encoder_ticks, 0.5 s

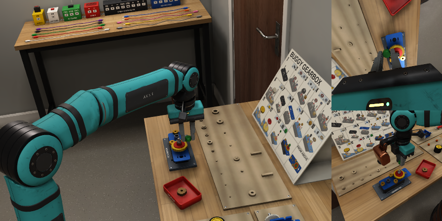R joints 17 0 103 0 78 -46, 622 -173 116, 0 -1 -100, -49 87 0, 21. Camera -427 -597 928, 77 36 -53, 37 -93 -10
2241,2042,3218,2043,2931,1524,21

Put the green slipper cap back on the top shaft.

2198,2040,3216,2048,2937,1566,0
